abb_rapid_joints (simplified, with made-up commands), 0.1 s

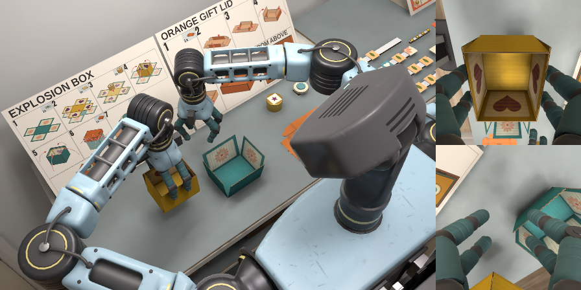R joints 90 7 -90 64 -90 90 11, 540 -2 979, 0 0 -100, -70 -71 0, 43, tips 19 -29 131, 19 30 131, -19 30 131, -19 -30 131. L joints 95 43 -89 108 -86 93 66, 447 139 1017, 1 0 -100, 100 1 1, 76, tips 19 44 131, 19 -48 132, -19 -48 132, -19 45 132. Torso joints 714. Base. Camera -110 309 1870, 53 -29 -80, -57 -82 -8
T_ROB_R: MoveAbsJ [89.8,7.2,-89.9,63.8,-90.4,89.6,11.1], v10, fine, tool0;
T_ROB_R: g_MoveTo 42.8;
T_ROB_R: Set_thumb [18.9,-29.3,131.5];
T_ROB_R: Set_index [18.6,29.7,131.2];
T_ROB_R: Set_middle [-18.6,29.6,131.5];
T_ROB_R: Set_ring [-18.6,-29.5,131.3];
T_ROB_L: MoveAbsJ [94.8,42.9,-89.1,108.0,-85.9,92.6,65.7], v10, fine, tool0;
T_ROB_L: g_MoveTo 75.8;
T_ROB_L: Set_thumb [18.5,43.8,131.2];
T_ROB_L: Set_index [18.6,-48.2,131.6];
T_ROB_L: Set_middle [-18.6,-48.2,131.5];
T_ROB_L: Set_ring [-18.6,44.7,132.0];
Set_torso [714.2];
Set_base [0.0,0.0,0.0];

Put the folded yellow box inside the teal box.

T_ROB_R: MoveAbsJ [89.8,7.0,-89.9,63.8,-90.4,89.7,11.3], v300, fine, tool0;
T_ROB_R: Set_index [18.6,29.9,131.1];
T_ROB_R: Set_middle [-18.6,29.7,131.4];
T_ROB_R: Set_ring [-18.6,-29.6,131.2];
T_ROB_L: MoveAbsJ [94.8,43.2,-89.0,108.2,-85.9,92.6,65.6], v300, fine, tool0;
T_ROB_L: g_MoveTo 61.3;
T_ROB_L: Set_thumb [18.5,36.3,131.2];
T_ROB_L: Set_index [18.6,-38.1,132.2];
T_ROB_L: Set_middle [-18.6,-40.5,132.1];
T_ROB_L: Set_ring [-18.6,40.2,132.5];
Set_base [-0.2,-56.1,0.1];
